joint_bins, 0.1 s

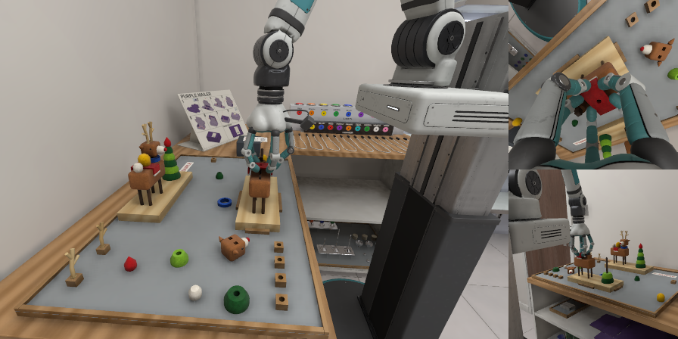R joints -19 25 129 0 26 19, 436 128 1034, 0 0 -100, 100 0 0, 43, tips 0 -20 145, 22 -6 146, 22 26 145, -23 27 145, -22 -7 146. Torso joints 860. Base. Camera 444 677 1249, 4 -92 -39, -100 -6 3

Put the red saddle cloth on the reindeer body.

128 130 128 128 126 128 46 128 128 128 128 128 128 128 128 128 128 128 128 128 128 128 128 128 128 128
